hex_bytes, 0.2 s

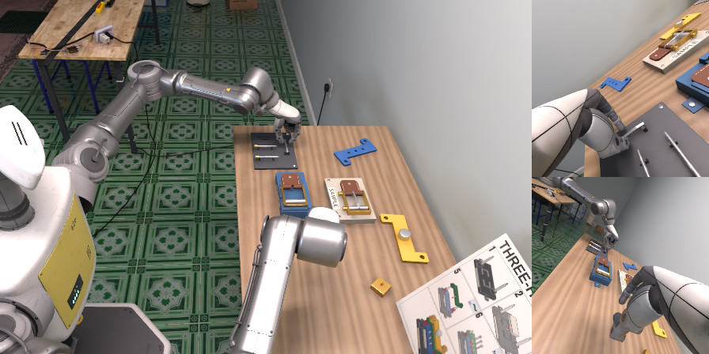R 158 735 568, 5 98 17, 26 -17 95, 8, tips 17 33 123, 18 68 124, 7 47 80, -11 43 71. L 128 831 1059, 3 100 0, -100 3 -8, 5, tips 16 -35 135, 17 -65 135, 7 -47 80, -11 -44 72. Base. Camera 870, 5 69 72, 100 -7 0

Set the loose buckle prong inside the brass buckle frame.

800800800800800800EBB8008008008008008008008008008008008008017FF845800800800F34800800800800800800800800800800800800800800800
